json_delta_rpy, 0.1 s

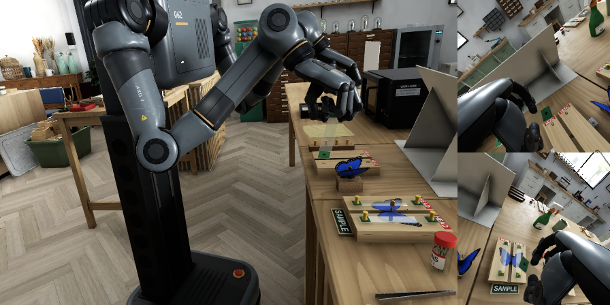R 508 -145 218, 3 2 -100, 98 -19 3, 7, tips 18 29 107, 25 61 109, 6 44 70, -13 41 62. L 506 151 221, 4 -2 -100, -98 -19 -4, 7, tips 17 -28 108, 25 -60 109, 6 -44 68, -13 -41 61. Base. Camera 555 -772 395, -39 85 -35, 92 39 -8

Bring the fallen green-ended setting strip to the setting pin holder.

{"right": {"position": {"x": 0.1, "y": -0.7, "z": -0.1}, "grip": 0.05}, "left": {"position": {"x": 0.1, "y": -0.7, "z": 0.8}, "grip": 0.00}, "base": {"forward": 2.0, "left": 0.0, "turn_left": 2.3}}
